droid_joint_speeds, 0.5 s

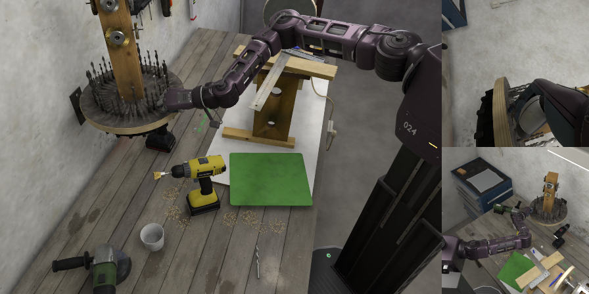R joints 70 74 -92 96 -2 -55 71, 556 -495 1210, 32 -63 -71, 88 -8 48, 0, tips 17 37 67, 15 40 105, 5 36 63, -9 34 56, -19 33 50. Torso joints 920. Camera 784 274 1875, -33 -61 -72, -88 48 0

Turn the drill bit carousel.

[-0.06, 0.11, 0.00, 0.03, -0.10, 0.14, 0.09, 1.00, 0.000, 0.000, 0.000, -0.001, -0.002, 0.000, 0.000, 0.000, 0.000, 0.000, 0.000, 0.000, 0.000, 0.000, 0.000, 0.000]
